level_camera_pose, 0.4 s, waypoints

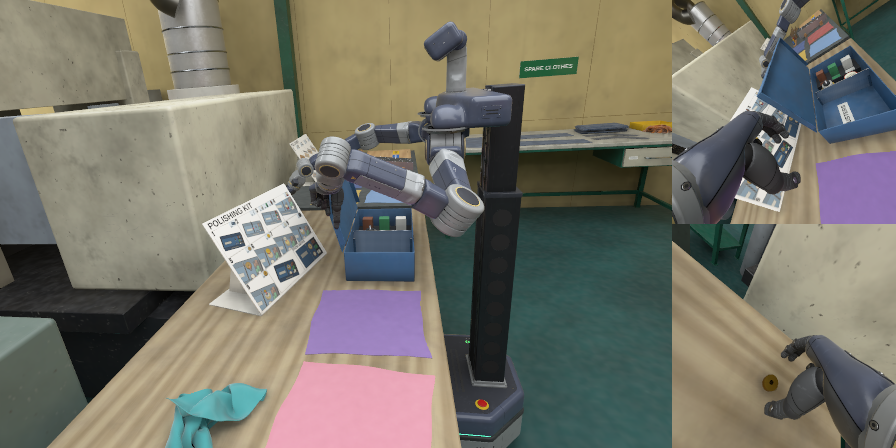R -273 550 1620, 0 100 0, -99 0 10, 76, tips 15 3 125, 23 92 125, 6 95 125, -10 40 66, -22 39 59. L -32 337 949, -3 98 17, 19 18 -97, 55, tips 15 -12 124, 24 -82 125, 6 -82 125, -10 -40 66, -21 -40 60. Base. Camera 603, -3 35 94, 100 8 0
R432637655500600500401500510076t500500500i500500500m500500500r500500500l500500500 L492584487497598517519518403055t500500500i500500500m500500500r500500500l500500500 B500500500

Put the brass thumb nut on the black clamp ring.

R432640655499600500400499509053t500511500i500490500m500488500 Lt500501500m500501500
